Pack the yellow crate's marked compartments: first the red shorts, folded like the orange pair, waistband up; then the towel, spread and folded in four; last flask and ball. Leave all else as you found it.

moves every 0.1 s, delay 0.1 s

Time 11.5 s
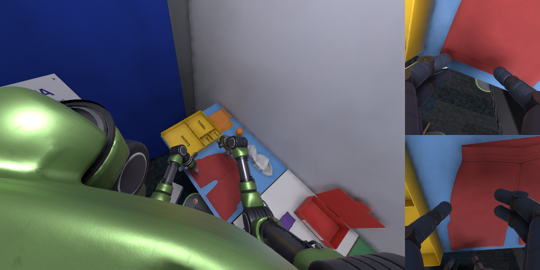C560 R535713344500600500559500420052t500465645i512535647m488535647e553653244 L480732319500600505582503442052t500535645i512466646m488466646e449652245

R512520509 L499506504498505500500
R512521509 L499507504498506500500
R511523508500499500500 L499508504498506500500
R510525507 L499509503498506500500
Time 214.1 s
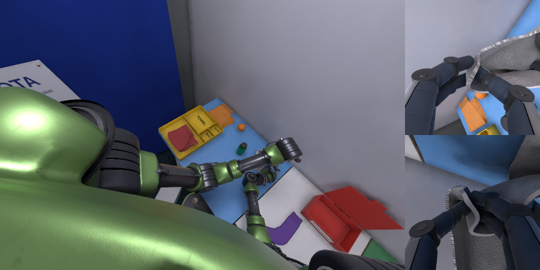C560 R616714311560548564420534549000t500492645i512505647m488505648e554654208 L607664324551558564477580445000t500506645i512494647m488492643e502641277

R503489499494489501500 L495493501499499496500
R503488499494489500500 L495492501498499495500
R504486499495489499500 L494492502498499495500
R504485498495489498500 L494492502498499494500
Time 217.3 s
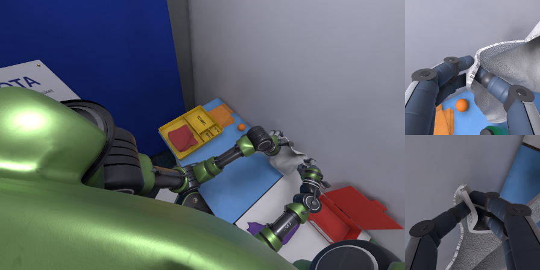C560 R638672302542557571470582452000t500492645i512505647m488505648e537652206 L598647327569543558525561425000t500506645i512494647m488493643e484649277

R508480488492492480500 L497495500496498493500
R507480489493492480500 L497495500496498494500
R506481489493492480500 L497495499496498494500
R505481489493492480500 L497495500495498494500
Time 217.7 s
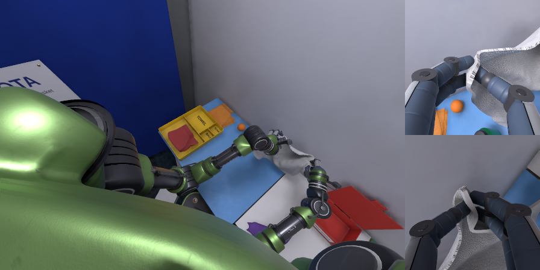C560 R641665298547554570492581443000t500492645i512505647m488505648e537652208 L598646328570541558531556423000t500506645i512494647m488493643e482650277

R503481489493491479500 L497496500495498494500
R502482490493491479500 L497496500496498494500
R501483491493491480500 L496497499496498494500
R500483491492492480500 L497497499496498494500
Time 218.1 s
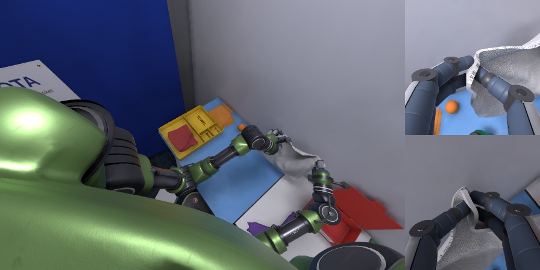C560 R642660295552548570515576437000t500492645i512505647m488505648e537652210 L597645328571540557536550421000t500506645i512494647m488493643e480651276

R499483491492491480500 L497497499496498494500
R499484491492491479500 L498496499496498495500
R499484491492491479500 L497497499496498495500
R499485491492491479500 L498497500497498495500
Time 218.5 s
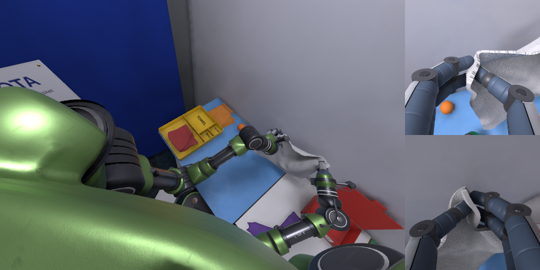C560 R643655292556543571537564433000t500492645i512505647m488505648e538652211 L597644328573538557540544420000t500506645i512494647m488493643e478651276

R499486491492491480500 L498498500497499495500
R498486492492491480500 L498498499497499495500
R497487492492491480500 L498498499497499495500
R496488492492490480500 L498498499497499496500
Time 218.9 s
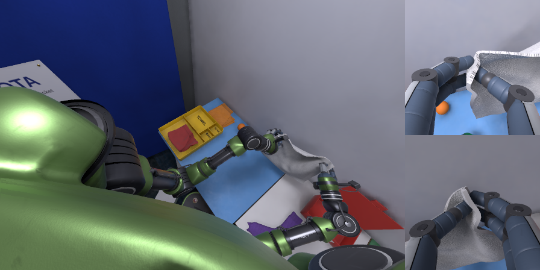C560 R643650290557537573556548432000t500492645i512505647m488505648e539653213 L597643328574537557544539419000t500506645i512494646m488493643e477651275

R496489492492490480500 L498498500497499496500
R495489492492490480500 L498498500497498496500
R495490492492490481500 L498499500497498496500
R494491492492490481500 L498499499
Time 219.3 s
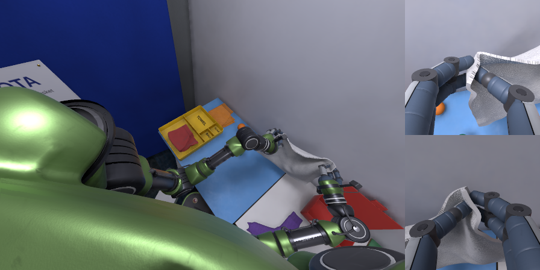C560 R642647288557531576571528436000t500493645i512505647m488505648e541653214 L596643328574535557546534418000t500506645i512494646m488493643e476652275

R493492492492489482500 L498499499498499497500
R493494492492489483500 L498499499498499497500
R494495494494492488500
hold
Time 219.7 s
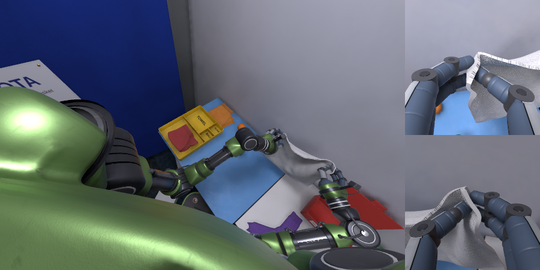C560 R640644285554527580582507443000t500493645i512505647m488505648e543654215 L596643328575535557549530418000t500506645i512494646m488493643e475652275

R498498498498498497500
hold
hold
hold
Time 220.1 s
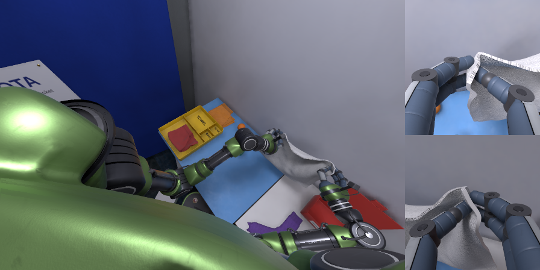C560 R640644285552526581584500446000t500493645i512505647m488505648e544654216 L596643328575534557549529418000t500506645i512494646m488493643e475652274

hold
hold
R498499500
hold
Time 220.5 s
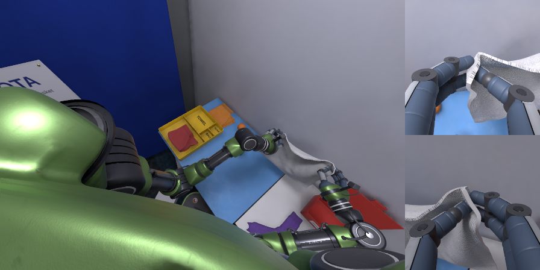C560 R640644285552526581584500446000t500493645i512505647m488505648e544654216 L596643328575534557549529418000t500506645i512494646m488493643e475652274

hold
R498498499
hold
hold
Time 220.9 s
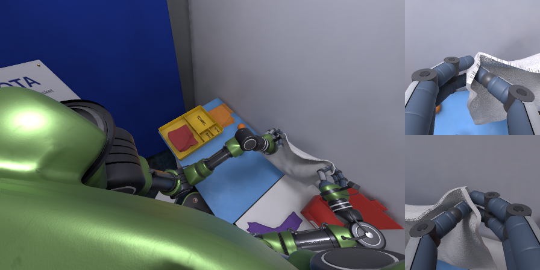C560 R639644285552526581584500446000t500493645i512505647m488505648e544654216 L596643328575534557549529418000t500506645i512494646m488493643e475652274

hold
hold
hold
hold
